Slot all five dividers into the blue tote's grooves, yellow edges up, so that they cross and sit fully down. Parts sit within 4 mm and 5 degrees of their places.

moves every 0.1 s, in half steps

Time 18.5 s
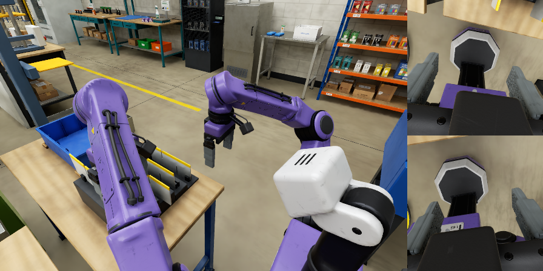C535 R510613377500600500556500583094e584595392 L452602337500600500557500582094e487588272

hold
B500500498
B501500494
B502500487
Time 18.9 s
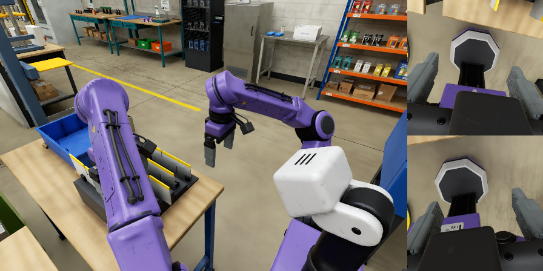C535 R510612378500600500557500582094e584595392 L453602338500600500557500582094e487588273

B503500481
B503500474
L501500502 B504500468
R503500501 B505500462
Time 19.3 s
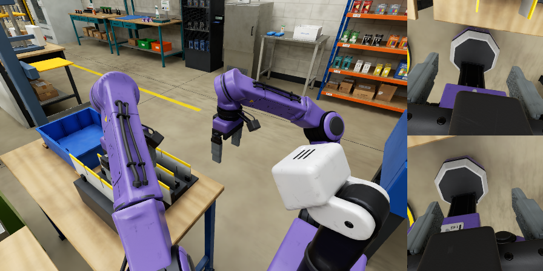C535 R517613382500600500564500577094e591595391 L456602347500600500564500577094e485588279

B506500457
L501500502 B507500452
B508500446
B508500441
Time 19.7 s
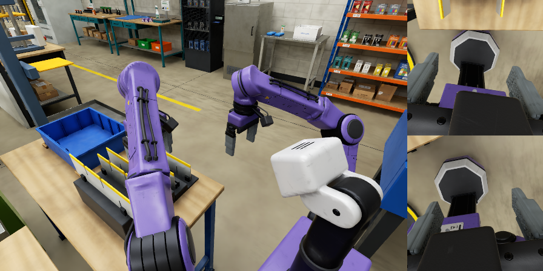C535 R530613390500600500574500567094e603595387 L464602364500600500574500567094e483588291

B509499436
B509499433
B510499429
L501500502 B510499426
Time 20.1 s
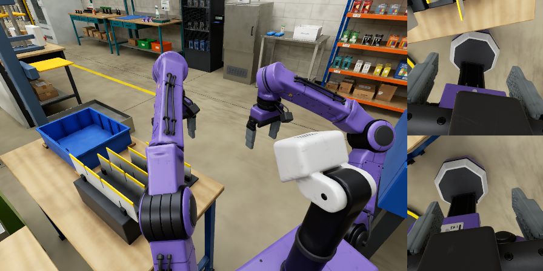C535 R549613396500600500586500550094e620595379 L479602385500600500587500550094e483588309

R502500499 B511499422
B511499420
B512499417
B512499415
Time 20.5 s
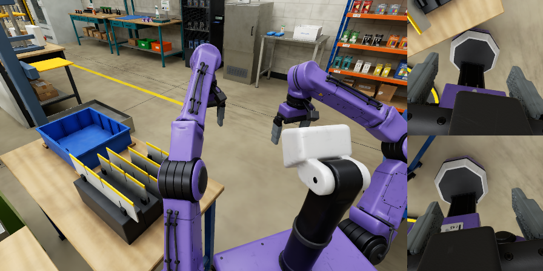C535 R573613399500600500596500528094e637595366 L502602404500600500596500528094e487588330

B512499414
B512499414
B512499413
B512499413
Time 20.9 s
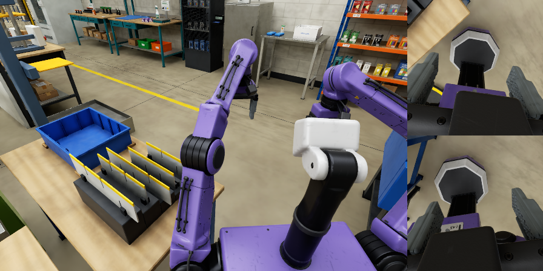C535 R598613396500600500600500503094e652595347 L531602419500600500600500502094e498588351

B512499413
B512499415
B512499416
B511499418
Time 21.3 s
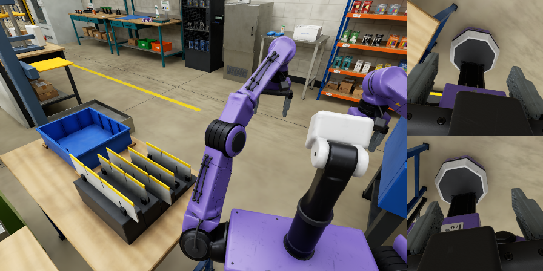C535 R621613386500600500597500478094e661595325 L562602425500600500597500477094e513588368

B511499420
B511499423
B510499427
B509499431
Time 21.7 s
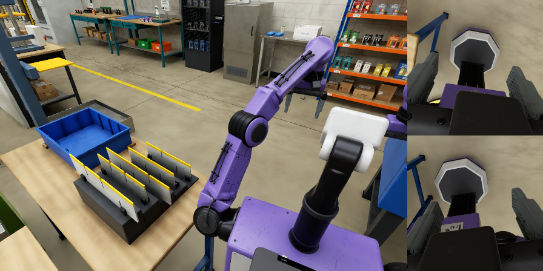C535 R637613375500600500591500459094e664595304 L587602425500600500591500458094e530588379

B509499434
B509499438
B508499443
L498500501 B507499449
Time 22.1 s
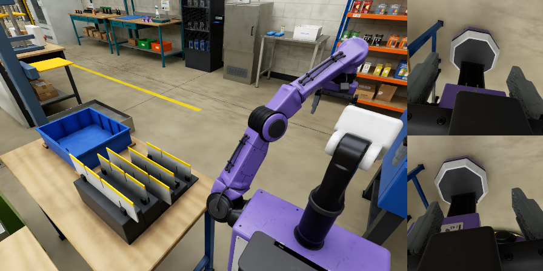C535 R651613360500600500581500441094e663595287 L612602419500600500581500441094e545588386

R498498501 B506499454
B506499460
B505499465
B504499471
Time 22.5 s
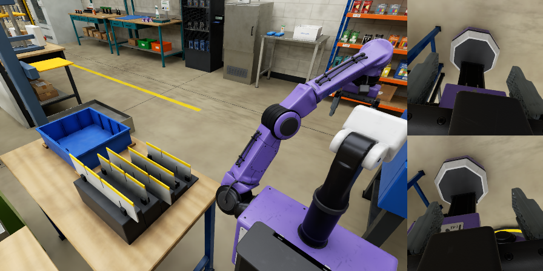C535 R657613350500600500573500432094e660595276 L626602413500600500573500432094e556588389

L498500501 B503499477
R498500501 B502499483
B501499489
hold
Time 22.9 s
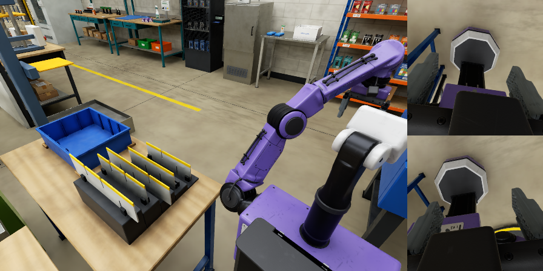C535 R659613347500600500570500429094e659595271 L630602411500600500570500429094e560588389

B502499501
R498500501 L498500501 B505499505
B508500508
B512500513
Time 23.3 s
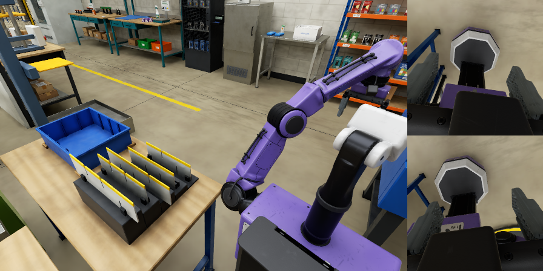C535 R660613349500600500571500430094e661595273 L631602413500600500571500429094e561588391

B515500517
B519500520
L499500503 B522500524
R501500502 B526500527
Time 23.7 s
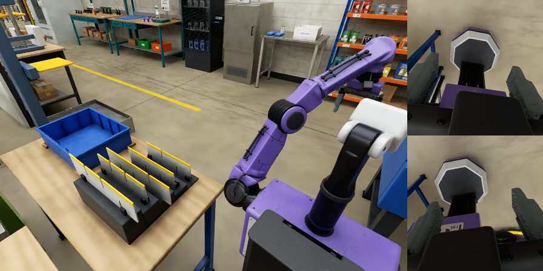C535 R663613358500600500574500432094e668595283 L631602421500600500574500432094e563588396

B529501532
B532501536
B535501538
R499500503 B539502540
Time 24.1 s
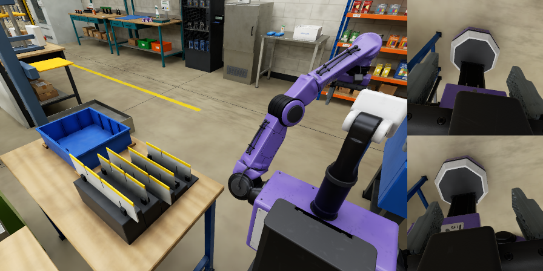C535 R669613377500600500579500439094e679595302 L631602437500600500579500439094e565588406

B542502544
B545502545
B547503546
B550503550
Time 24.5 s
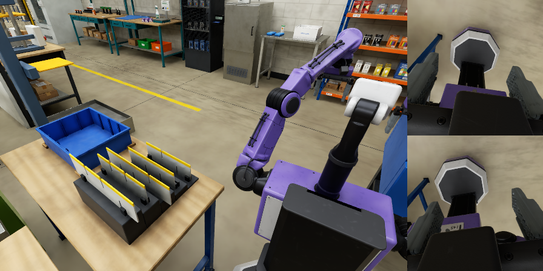C535 R673613408500600500587500451094e692595332 L628602462500600500587500451094e566588420

B553503551
B556504552
R499500503 B558504554
B560504554
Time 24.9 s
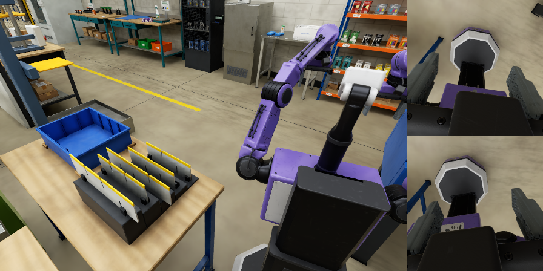C535 R673613443500600500594500465094e704595370 L620602489500600500594500465094e566588437

L496500502 B562504555
B565505558
B567505559
B568505559
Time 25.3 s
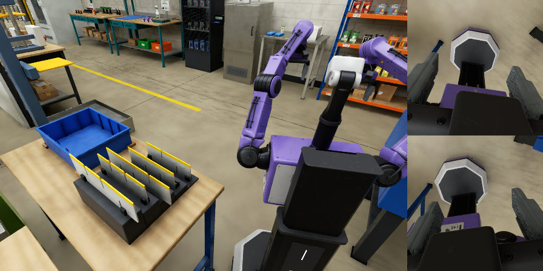C535 R666613483500600500598500483094e710594415 L606602518500600500598500482094e562588458

B569505560
B571505563
B573505564
B574505565
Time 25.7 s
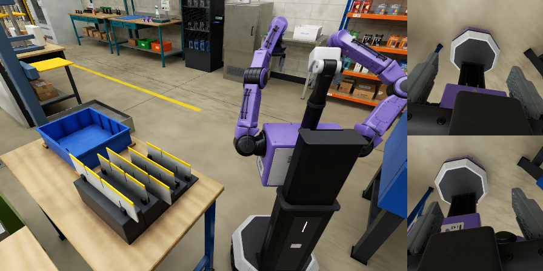C535 R652613524500600500600500502094e707594466 L585602547500600500600500502094e554588479

B575505566
B576506568
B576506569
B577506568
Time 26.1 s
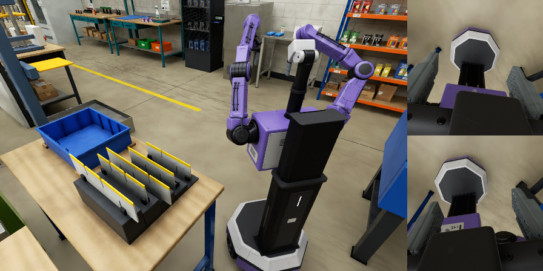C535 R630613559500600500598500520094e693595518 L561602570500600500598500520094e540588499

B577506567
B578506568
B578506567
B578505567
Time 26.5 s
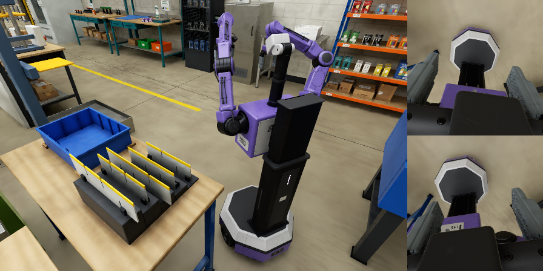C535 R598613595500600500591500541094e668594568 L528602591500600500592500540094e523588517

B577505567
B577505567
B577505567
B576505566
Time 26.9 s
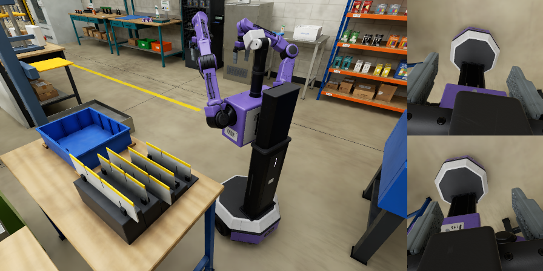C535 R554613626500600500579500561094e633594612 L486602605500600500579500561094e502588531

B575505565
B574505564
B573504563
B572504562
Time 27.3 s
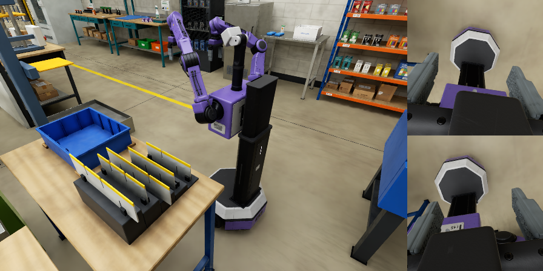C535 R511613643500600500566500576094e592594645 L450602609500600500566500575094e480588540

B571504561
B569504561
B567504559
B566503557
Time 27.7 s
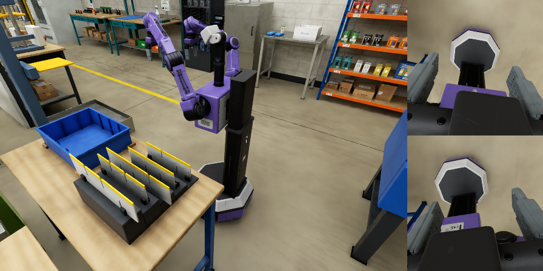C535 R469613651500600500550500587094e547594669 L415602606500600500550500587094e457588544

B564503555
B562503554
B559503553
B557503550
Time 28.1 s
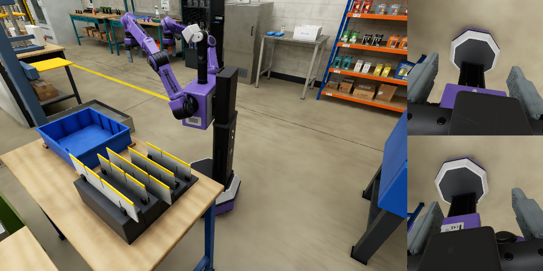C535 R431613651500600500535500594094e505594682 L385602598500600500535500594094e437588544

B555502548
B553502545
B550502543
B547502542
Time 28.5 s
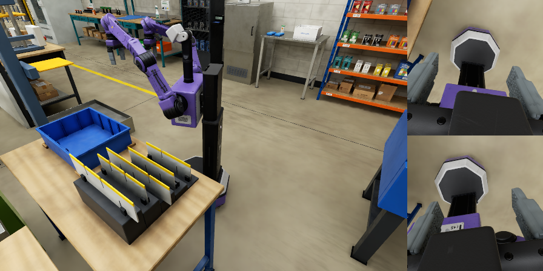C535 R400613647500600500521500598094e467594688 L362602588500600500522500598094e420588541

B544502539
B541501536
B538501532
B535501530
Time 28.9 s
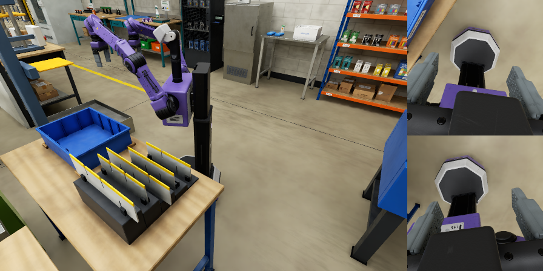C535 R376613640500600500511500599094e438594688 L345602577500600500511500599094e407588537

B532501529
L502500499 B528501525
B525501522
L504498503 B522500518
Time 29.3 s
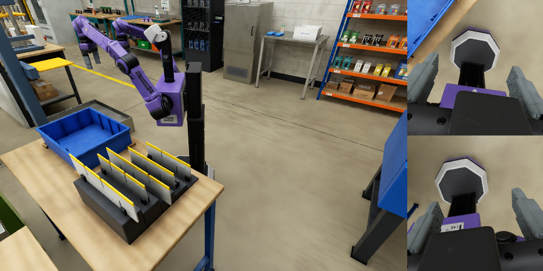C535 R360613634500600500503500600094e416594686 L334602569500600500503500600094e399588533

R504498503 B519500515
B515500514
B512500512
B509500509
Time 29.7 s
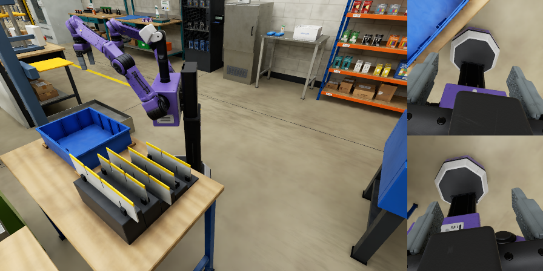C535 R352613631500600500500500600094e406594685 L328602565500600500500500600094e394588532

B505500506
B502500505
R503500501 B500500511
B501500525
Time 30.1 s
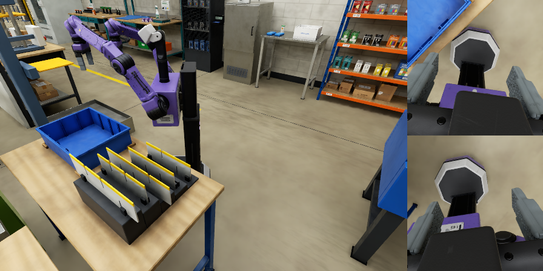C535 R350613630500600500497500600094e403594685 L328602563500600500498500600094e393588531

B502500540
R497500495 L497502495 B503500552
R497500495 L497502495 B503500561
B503500568
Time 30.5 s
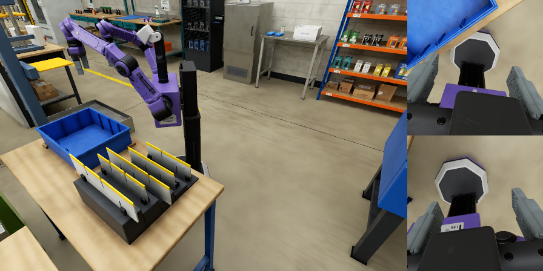C535 R343613613500600500481500598094e388594677 L331602544500600500482500598094e400588524

L504498498 B503500573
R501500497 B504501575
L501500497 B504501575
R499500498 B503501570
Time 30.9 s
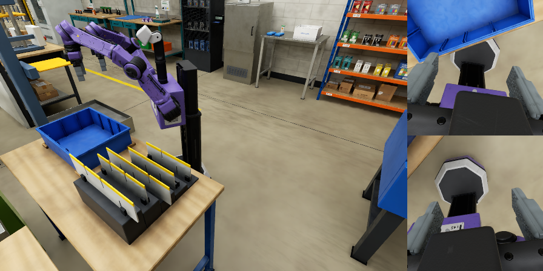C535 R338613592500600500463500593094e367594662 L340602522500600500463500593094e413588515

B503500563
B503500553
B502500542
R499500503 L497500504 B501500529
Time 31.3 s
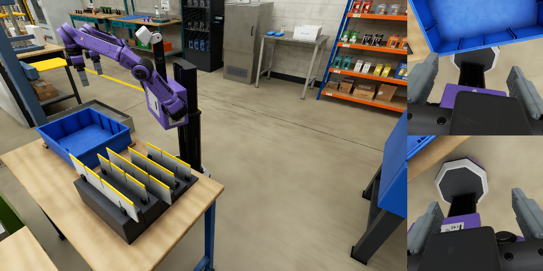C535 R336613574500600500448500586094e354594648 L350602505500600500448500586094e423588510

B500500514
R500500504
hold
hold
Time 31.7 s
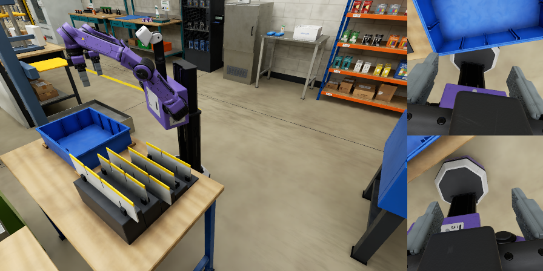C535 R337613572500600500446500584094e352594646 L352602503500600500446500584094e425588510

hold
hold
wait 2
R500498500
R500492500e500492500 L500492500e500492500
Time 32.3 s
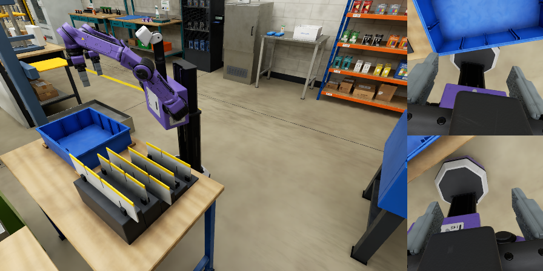C535 R337613572500600500446500584094e352594646 L351602503500600500446500584094e425588510

R500482500e500482500 L500482500e500482500
R500470500e498470501 L500470500e500470500
R501460502e500460500 L500460500e500460500
R502450499e502452499 L500448500e496456500
